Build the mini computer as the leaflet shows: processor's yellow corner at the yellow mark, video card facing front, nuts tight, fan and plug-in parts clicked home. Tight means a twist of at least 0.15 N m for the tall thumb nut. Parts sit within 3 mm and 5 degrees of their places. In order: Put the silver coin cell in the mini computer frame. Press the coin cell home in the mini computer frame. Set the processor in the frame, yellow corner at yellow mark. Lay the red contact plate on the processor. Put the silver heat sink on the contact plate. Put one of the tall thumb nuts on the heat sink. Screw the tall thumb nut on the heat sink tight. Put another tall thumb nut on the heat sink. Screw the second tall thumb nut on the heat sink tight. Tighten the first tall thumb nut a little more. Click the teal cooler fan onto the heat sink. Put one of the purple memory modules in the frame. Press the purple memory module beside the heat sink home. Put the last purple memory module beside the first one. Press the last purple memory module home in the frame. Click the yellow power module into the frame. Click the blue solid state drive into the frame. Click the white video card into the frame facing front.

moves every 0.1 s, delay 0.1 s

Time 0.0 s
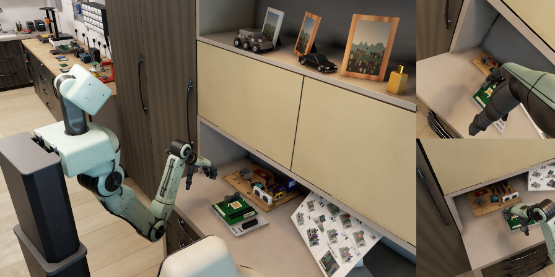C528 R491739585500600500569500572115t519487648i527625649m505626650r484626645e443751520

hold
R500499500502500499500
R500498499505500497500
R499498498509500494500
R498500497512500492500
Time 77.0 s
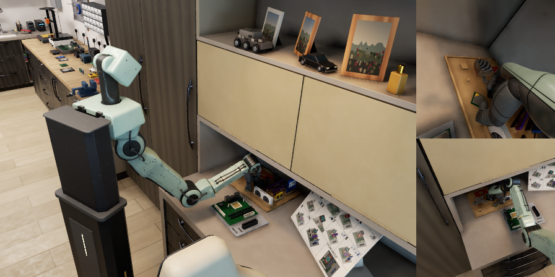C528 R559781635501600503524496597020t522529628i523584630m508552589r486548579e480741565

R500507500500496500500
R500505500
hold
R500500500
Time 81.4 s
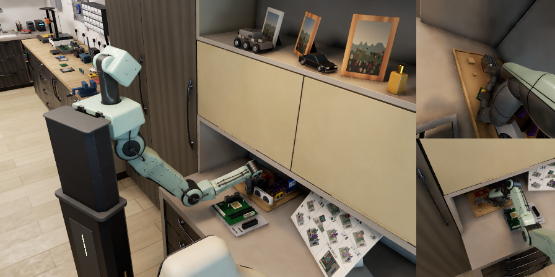C528 R559788635501600504519496598012t522534628i523578631m508552586r487549576e481741565

Rm500500496r500500497
Rm500500496r500501497
R500498500e500497500
R500491500m500500496r500501497e500490500
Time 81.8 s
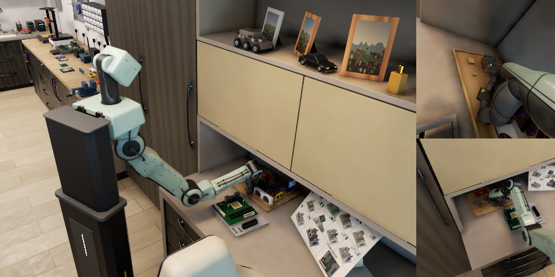C528 R559788635501600504519496598012t522534629i523578631m508553581r487549572e481741565

R500484500e500483500
R500482500m500501497r500501497e500481500
R500487500e500486500
R500494500
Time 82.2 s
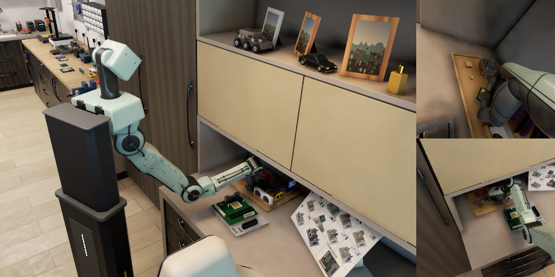C528 R559783635501600504519496598012t522534629i523578631m508553577r487550569e481735565

Rm500501500r500501499
hold
hold
R496492496501497497500
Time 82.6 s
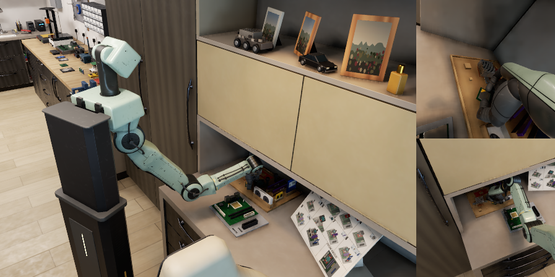C528 R559781635501600504519496598013t522534629i523578631m508554576r487551567e481734565

R492485490503493494500
R488483482504489493500
R484484475504486492500
R482487468503484492500
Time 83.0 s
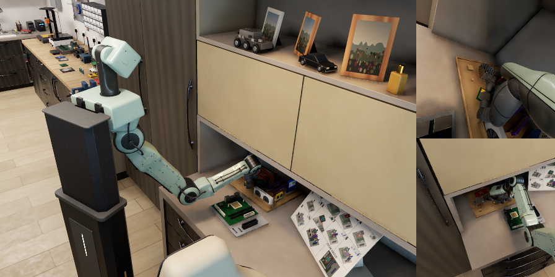C528 R555775630509599509506490599013t522534629i523578631m508554576r487551567e475739559

R480491464502482494500
R480495461500481498500
R481500460499481501500
R483505461498481505500
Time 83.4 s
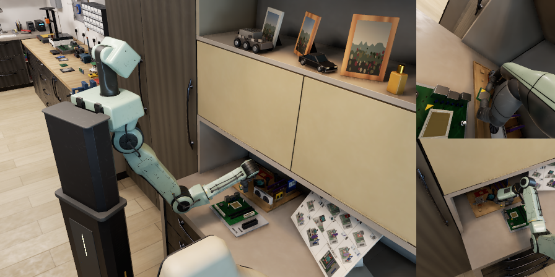C528 R548772616515598514482488598013t522534629i523578631m508554576r487551567e471742553

R485509464496482507500
R488512471496484509500
R491515478496486510500
R495515487496490507500
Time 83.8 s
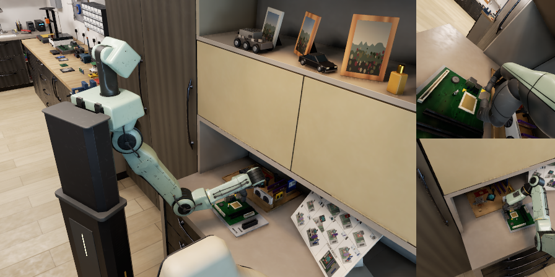C528 R540775601503599514458489590013t522534629i523578631m508554576r487551567e475741549

R498513494498495504500
R499508498499498502500
hold
hold
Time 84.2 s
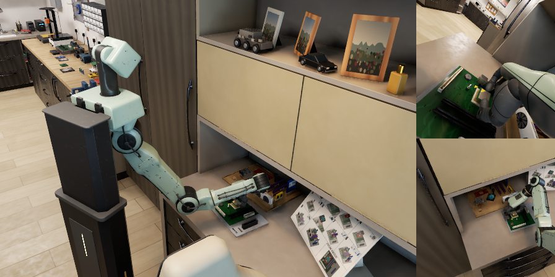C528 R539781597495599511451488586013t522534629i523578631m508554576r487551567e478739549

hold
hold
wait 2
R500504502499500501500
R500508503
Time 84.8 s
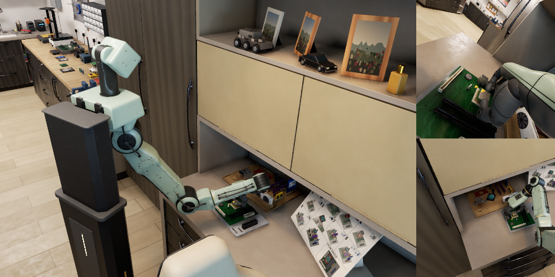C528 R539781597494599510451488586013t522534629i523578631m508554576r487551567e478739549

R500508502500500501500
R501506501
R500503500
hold
